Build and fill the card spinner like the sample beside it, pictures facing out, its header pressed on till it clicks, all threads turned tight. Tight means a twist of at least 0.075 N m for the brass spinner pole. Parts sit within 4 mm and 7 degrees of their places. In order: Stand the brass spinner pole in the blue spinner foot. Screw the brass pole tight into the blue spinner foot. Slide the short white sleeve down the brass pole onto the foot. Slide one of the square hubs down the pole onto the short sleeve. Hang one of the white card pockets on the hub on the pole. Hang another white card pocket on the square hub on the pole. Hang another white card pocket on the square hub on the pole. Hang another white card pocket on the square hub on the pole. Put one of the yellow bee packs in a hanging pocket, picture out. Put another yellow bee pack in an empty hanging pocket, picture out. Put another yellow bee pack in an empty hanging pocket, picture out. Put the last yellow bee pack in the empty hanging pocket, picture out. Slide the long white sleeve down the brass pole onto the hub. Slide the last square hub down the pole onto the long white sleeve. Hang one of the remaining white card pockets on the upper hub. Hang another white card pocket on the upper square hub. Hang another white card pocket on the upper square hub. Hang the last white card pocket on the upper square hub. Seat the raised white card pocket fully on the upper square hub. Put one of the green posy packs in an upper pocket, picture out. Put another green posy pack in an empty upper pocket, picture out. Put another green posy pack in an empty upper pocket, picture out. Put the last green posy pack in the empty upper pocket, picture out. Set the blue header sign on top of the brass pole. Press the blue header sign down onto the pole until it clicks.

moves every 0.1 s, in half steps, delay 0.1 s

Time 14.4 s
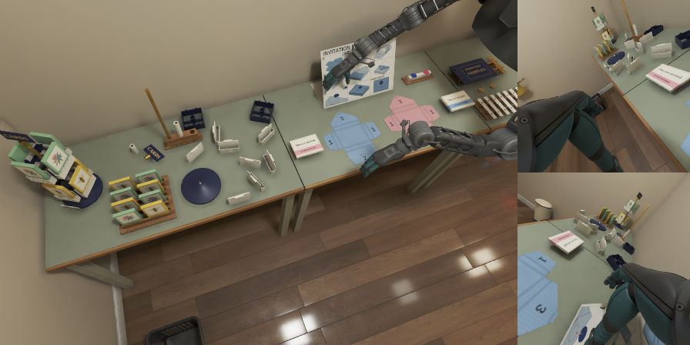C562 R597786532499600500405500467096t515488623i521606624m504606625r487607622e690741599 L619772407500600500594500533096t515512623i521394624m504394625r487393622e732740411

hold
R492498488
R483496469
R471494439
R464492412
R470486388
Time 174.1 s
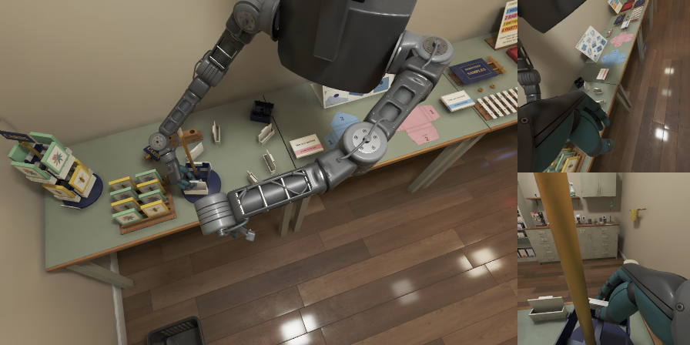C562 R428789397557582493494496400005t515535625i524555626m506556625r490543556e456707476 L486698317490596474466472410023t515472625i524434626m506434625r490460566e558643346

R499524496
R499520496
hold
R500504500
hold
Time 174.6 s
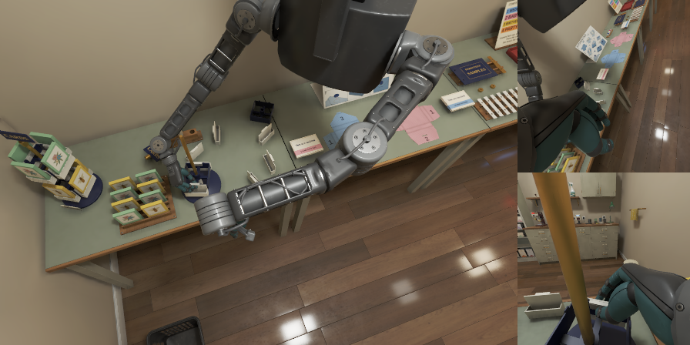C562 R428794396557582493494495400005t515535625i524555626m506556625r490543556e456707471 L486698317490596474466472410023t515472625i524434626m506434625r490460566e558643346

hold
hold
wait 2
R498502501
hold
hold
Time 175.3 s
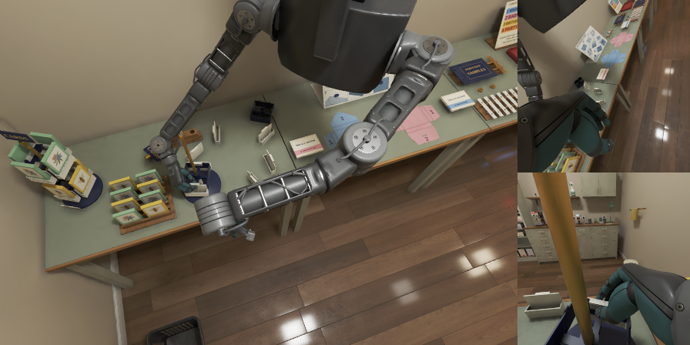C562 R428794396557582493494495400005t515535625i524555626m506556625r490543556e456707471 L486698317490596474466472410023t515472625i524434626m506434625r490460566e558643346

hold
Rt501508498i498495498m500496498
R501500502t500503499i499498499m500498499
Rt500499500i500501500m500501500
Rt500497500i501503500m500503500
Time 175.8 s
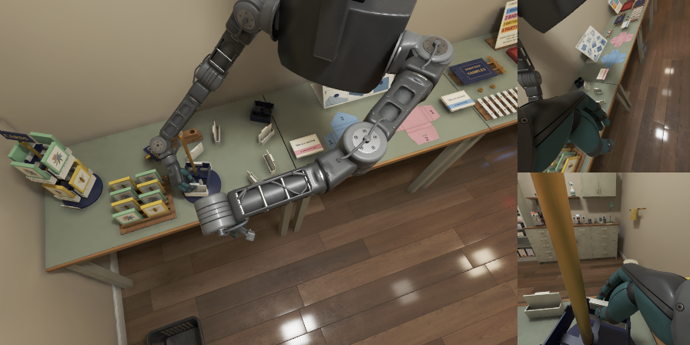C562 R428794396557582493494495400006t516535625i524556626m507556625r490543556e456707471 L486698317490596474466472410023t515472625i524434626m506434625r490460566e558643346

Rt500495500i500505500m500505500
Rt500487499i500515499m500514499r500498504
Rt500491500i499512500m500512500r500499505
Rr500499506
Rr500500502
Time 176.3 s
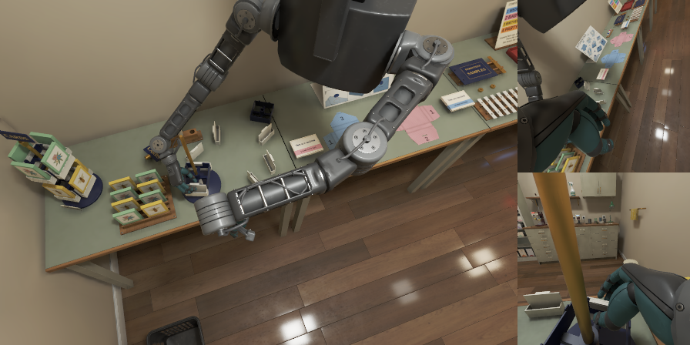C562 R428794396557582493494495400030t515524624i524569625m507568625r490541559e456707471 L486698317490596474466472410023t515472625i524434626m506434625r490460566e558643346

Rr500500503
R498498501r500499504
R488482501r500499504
R474462505r500499505e483486521
R456436512498500499500r500500502e473478532
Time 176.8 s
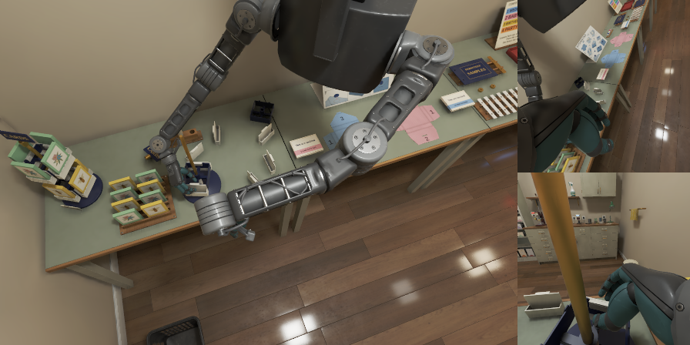C562 R427793396557582493494495400033t515523625i524571626m507571625r490541565e456707472 L486698317490596474466472410023t515472625i524434626m506434625r490460566e558643346

R443422526495500497500e469472537
R444422553490498494500r500500499e476474542
R459436579483494492500e485476545
R491466606481490491500
R519494617480486489500
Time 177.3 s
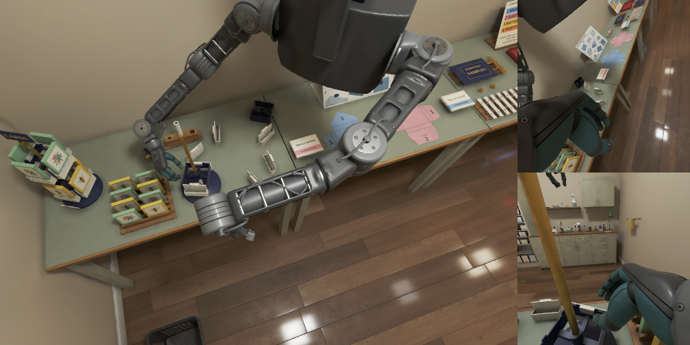C562 R415775406559580488496489401033t515523625i524571626m507571625r490540567e449701482 L486698317490596474466472410023t515472625i524434626m506434625r490460566e558644346

R550514617485484490500
R569524608487482491500
R582528598492478494500
R589530590496476495500
R596530580501476498500
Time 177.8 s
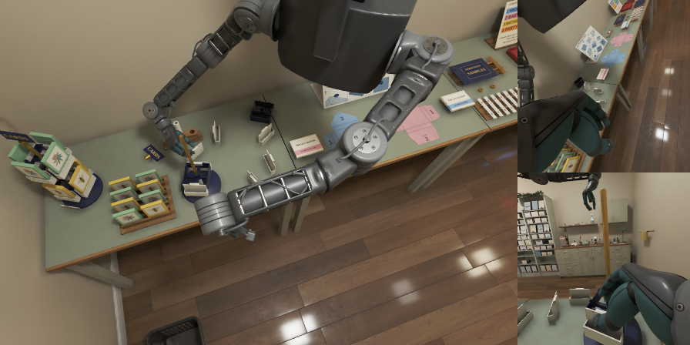C562 R427778434567574487508476403033t515523625i524571626m507571625r490540567e456700495 L486698317490596474466472410023t515472625i524434626m506434625r490460566e558643346

R603530574504474501500e537490554
R609530566505470503500e536484555
R610528561505468505500
R615528556508466506500
R618528553508464508500
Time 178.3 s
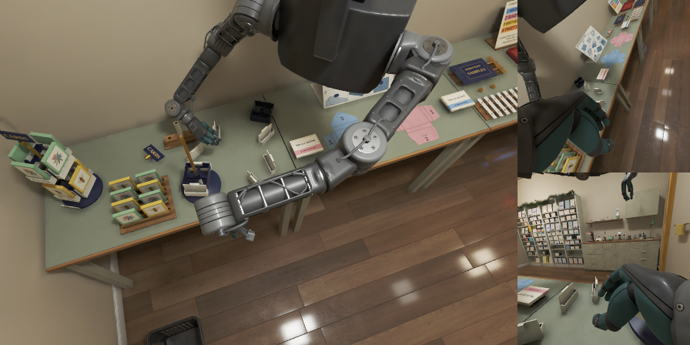C562 R453785454566575506532479408033t515523625i524571626m507571625r490540567e466698509 L486698317490596474466472410023t515472625i524434626m506434625r490460566e558644346

R620528546509462510500
R621528542509460512500
R620528538510460514500
R615530535510462514500
R597528530508468512500
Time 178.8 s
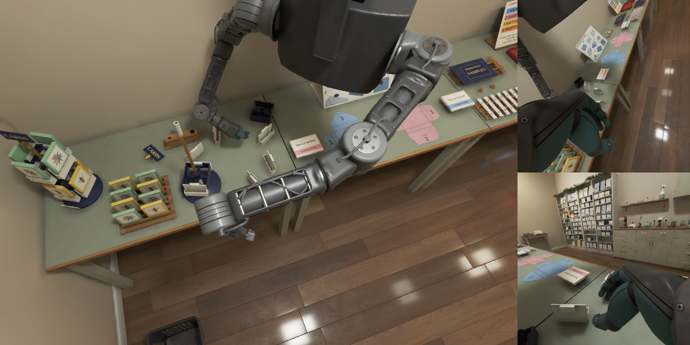C562 R483793467552579533563491423033t515523625i524571626m507571625r490540567e474694518 L486698317490596474466472410023t515472625i524434626m506434625r490460566e558644346

R577526523505476511500
R548520516502488508500
R528516511501494504500
R510510508
hold
